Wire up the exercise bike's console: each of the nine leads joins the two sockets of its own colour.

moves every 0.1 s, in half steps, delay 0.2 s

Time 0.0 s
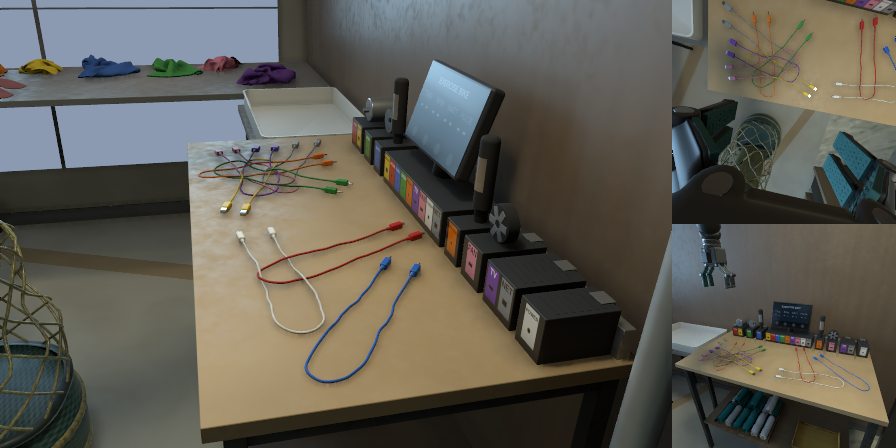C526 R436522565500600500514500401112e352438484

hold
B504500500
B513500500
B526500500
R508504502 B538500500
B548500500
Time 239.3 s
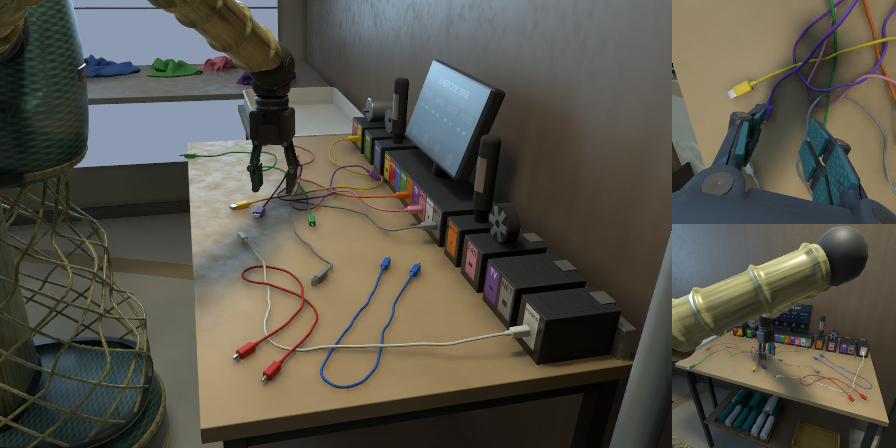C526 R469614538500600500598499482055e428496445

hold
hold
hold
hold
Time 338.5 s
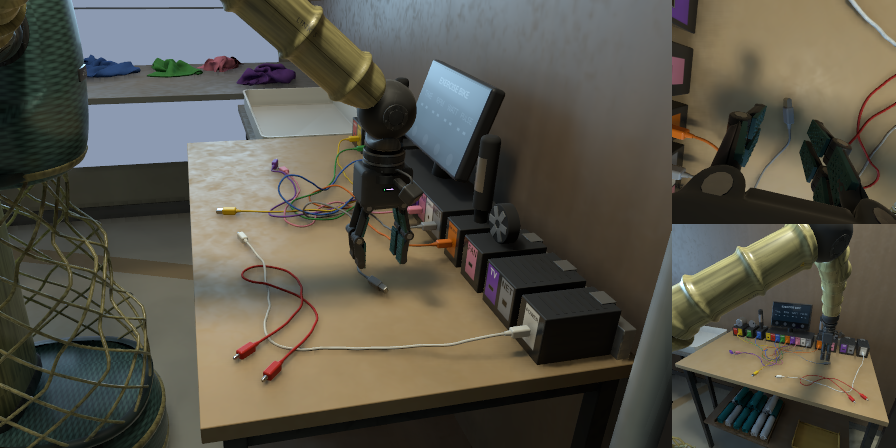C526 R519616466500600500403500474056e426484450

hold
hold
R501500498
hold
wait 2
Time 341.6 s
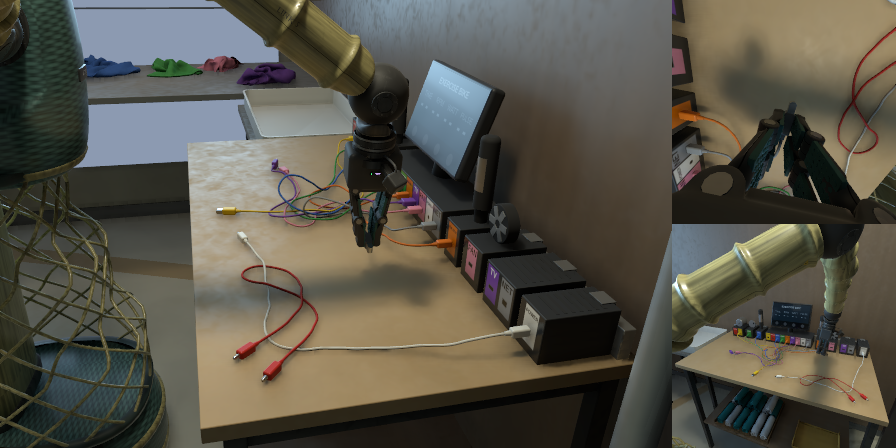C526 R514607472499599517400500492012e418482442

R493470521523528500500
R494470523523528498500
R494470523524528496500
R492468523524526496500e455516457
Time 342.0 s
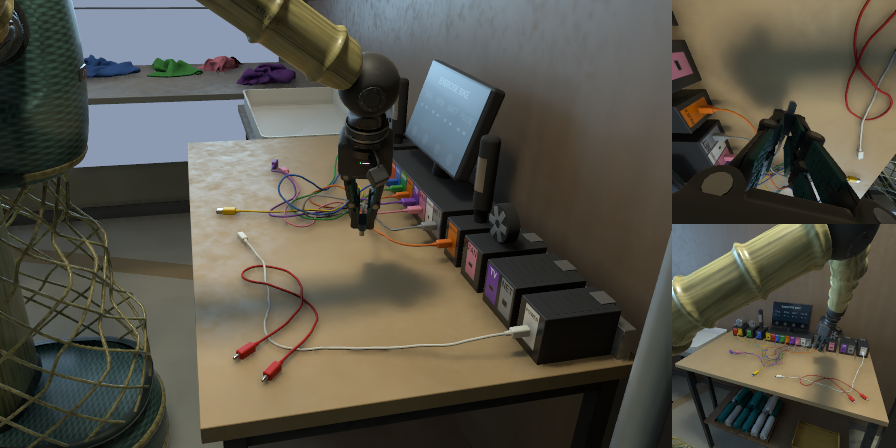C526 R513601476504594533401500514012e411484435

R492466523524526494500e450518454
R494464523525526492500e449518456
R494464523525524490500e449520458
R494464523525522490500e449524458
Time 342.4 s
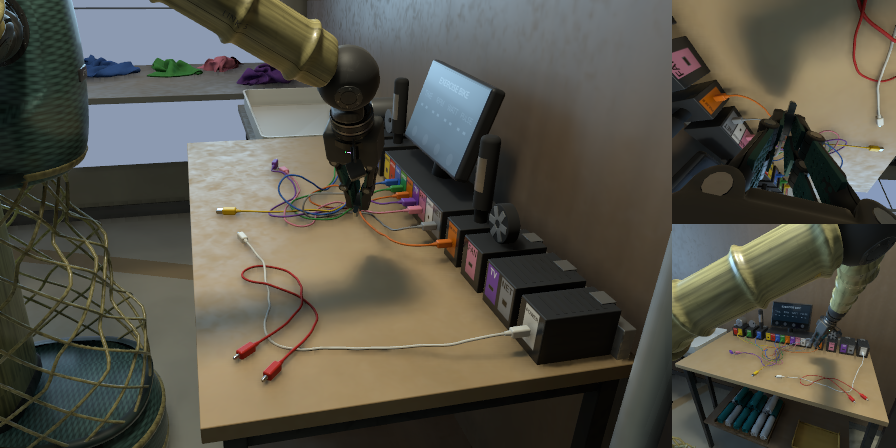C526 R511594481516587547406500533012e400486426

R494466523524522488500e448530455
R494466523524522488500
R494466523526520486500
R494464523527520484500
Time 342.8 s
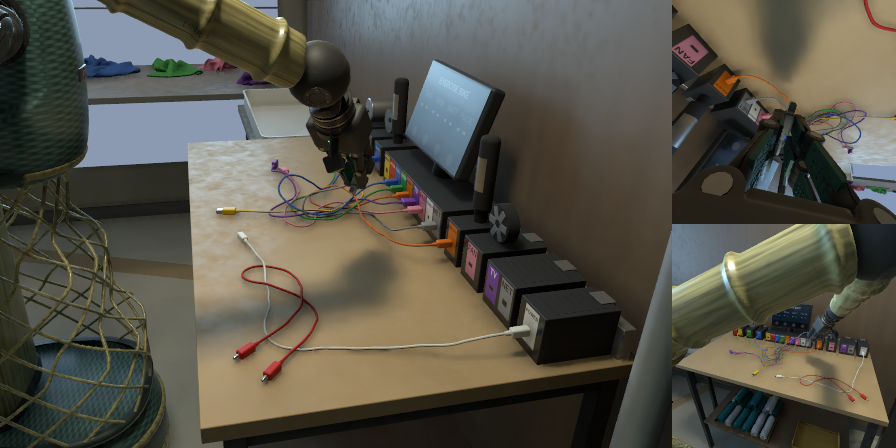C526 R510587486532575558413500549012e389492417

R494464523525520482500
R494466523523518481500
R495470519521514485500
R496478515516510488500
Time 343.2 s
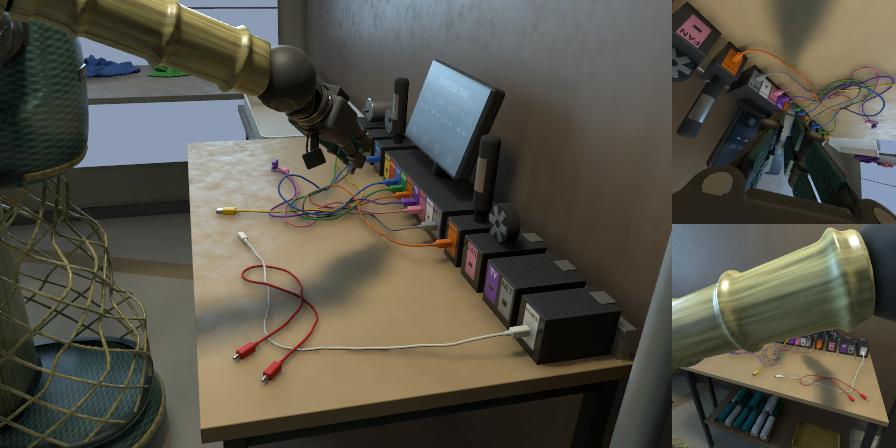C526 R509579491550558565421500561012e378502409

hold
R499496504
R499498502502500501500
hold
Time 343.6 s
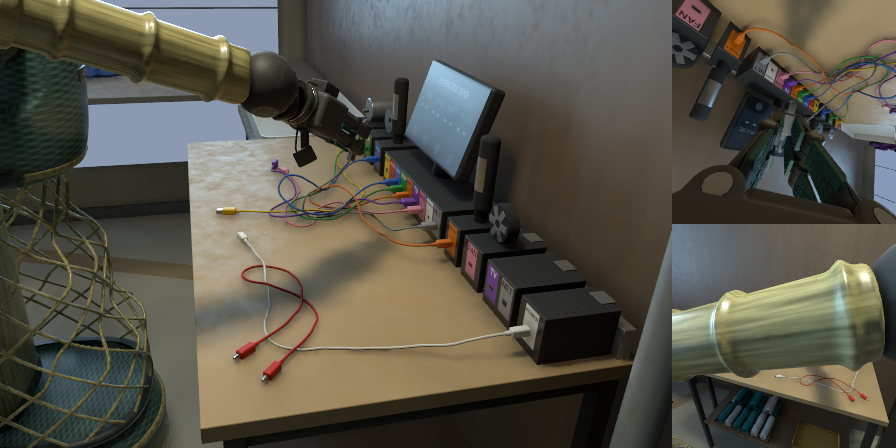C526 R509577493555551566423500564012e375507406

hold
hold
hold
hold
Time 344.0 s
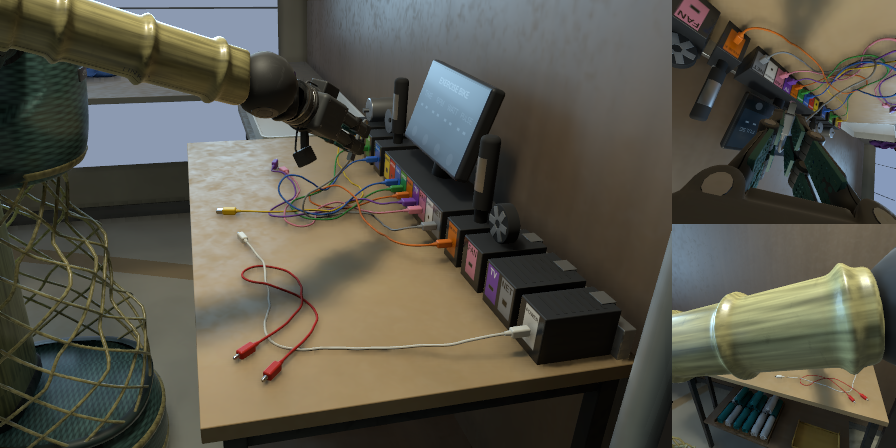C526 R509577493555550566423499564012e375508406

R499498502
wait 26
R502514492496494501500
R505530483493488504500
R509546473490480508500e528522503
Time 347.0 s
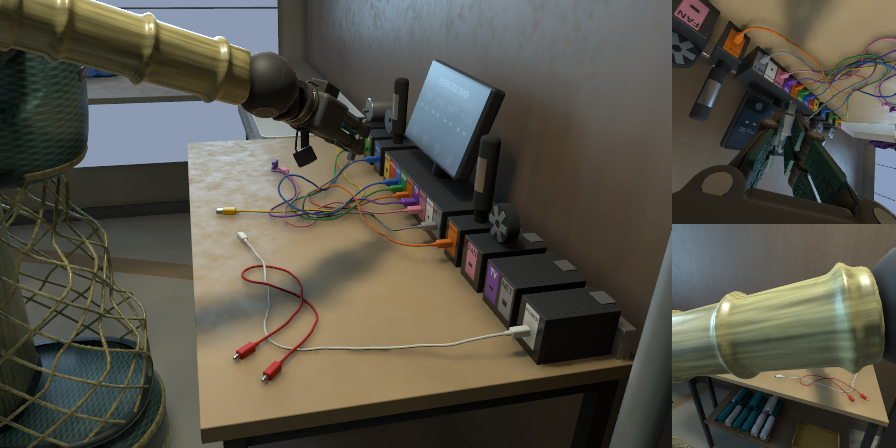C526 R509578492554551567422500563012e375508406

R510556468487476511500e537518508
R511562466483474510500
R510562468481474510500
R510560470481474510500
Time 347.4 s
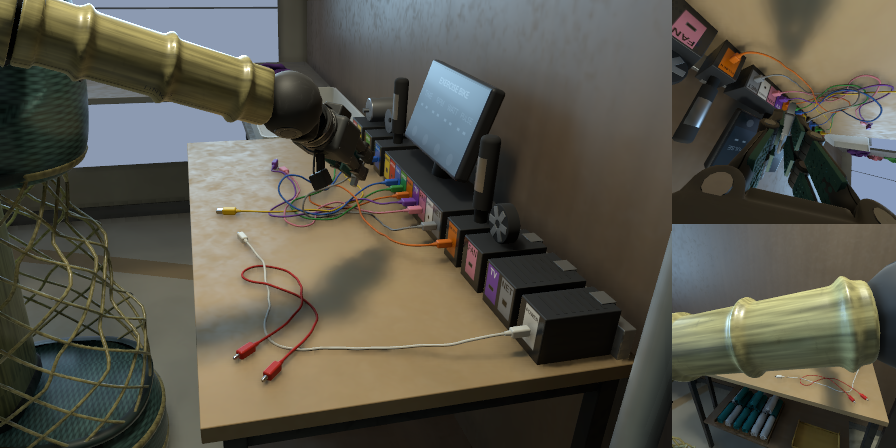C526 R511591484537562569412500547012e383511408

R509556471481474508500
R512554470480474507500
R514554469480474505500e563494535
R514552469480474505500e559500534
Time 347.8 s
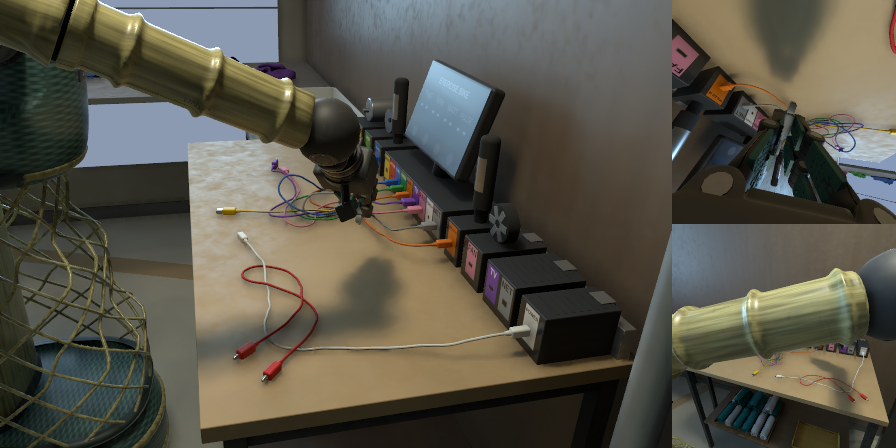C526 R513602478521572566405500531012e396509414

R512554468478474505500e559500536
R511554474477476502500
R506554485477478502500
R502546494479482501500
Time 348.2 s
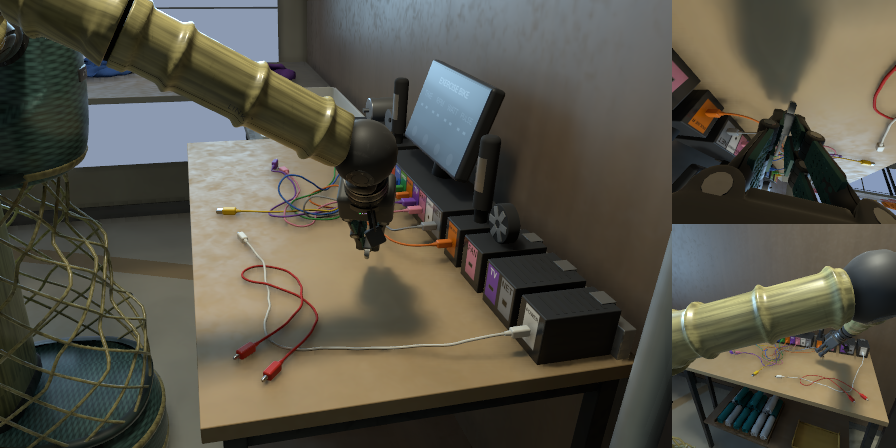C526 R516616470505583555400500510012e409509422

R500534500484488500526
R500518500490494499500
hold
hold
